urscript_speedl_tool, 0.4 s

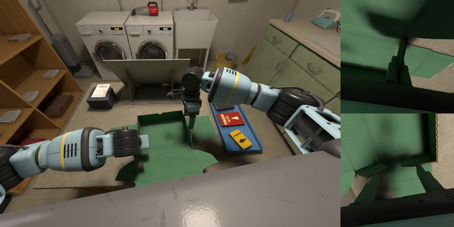R 86 485 348, 2 98 -20, -14 20 97, 80. L -142 525 246, -7 91 42, -99 -1 -16, 3. Base. Head -10 52. Camera 576, 0 78 62, 100 0 0

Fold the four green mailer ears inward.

speedl(in_tool([0.000, 0.000, 0.000, 0.00, 0.00, 0.00]), a=5) # right
rq_move(66) # right
speedl(in_tool([-0.043, -0.003, 0.056, 0.01, 1.37, 0.00]), a=5) # left
rq_move(254) # left
set_base([0.000, 0.000, 0.000])
set_head([0.00, 0.00])
